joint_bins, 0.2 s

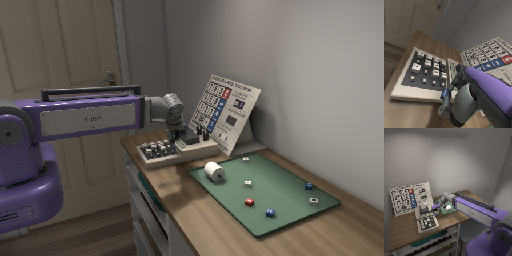R joints -12 83 10 31 -61 -57, 564 212 75, -2 1 -100, 51 86 0, 0, tips 19 33 104, 19 62 105, 7 33 71, -8 28 64, -17 31 57. Torso joints 695. Base. Camera 163 -818 558, 40 85 -34, 90 -44 -4

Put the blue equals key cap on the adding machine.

119 127 127 140 101 95 0 128 128 128 128 128 128 128 128 128 128 128 128 128 128 128 128 128 128 128
